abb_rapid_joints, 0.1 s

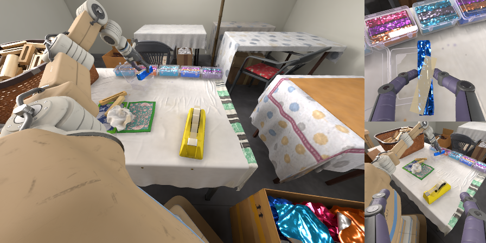R joints 124 30 -53 110 -59 32 -146, 282 16 386, -3 86 -51, 100 -2 -8, 126, tips 0 -74 146, 0 74 147. L joints 107 79 -68 49 -84 -11 173, 423 723 105, 51 15 -85, 42 -90 10, 23, tips 0 19 146, 0 -20 147. Torso joints 300. Camera 104 61 418, 47 50 -73, 73 -69 0
T_ROB_R: MoveAbsJ [123.5,29.8,-52.5,109.9,-59.5,32.3,-146.4], vmax, fine, tool0;
T_ROB_R: g_MoveTo 126.1;
T_ROB_R: Set_thumb [0.0,-74.4,146.1];
T_ROB_R: Set_index [0.0,73.6,146.7];
T_ROB_L: MoveAbsJ [107.3,79.1,-68.3,48.9,-84.2,-11.1,172.7], vmax, fine, tool0;
T_ROB_L: g_MoveTo 22.8;
T_ROB_L: Set_thumb [0.0,19.4,146.3];
T_ROB_L: Set_index [0.0,-20.0,146.7];
Set_torso [300.0];

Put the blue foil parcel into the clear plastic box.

T_ROB_R: MoveAbsJ [123.5,29.8,-52.6,110.0,-59.4,32.3,-146.4], vmax, fine, tool0;
T_ROB_L: MoveAbsJ [98.3,78.5,-56.2,46.1,-83.8,-16.5,173.4], vmax, fine, tool0;
T_ROB_L: g_MoveTo 8.2;
T_ROB_L: Set_thumb [0.0,14.2,144.3];
T_ROB_L: Set_index [0.0,-12.0,144.4];
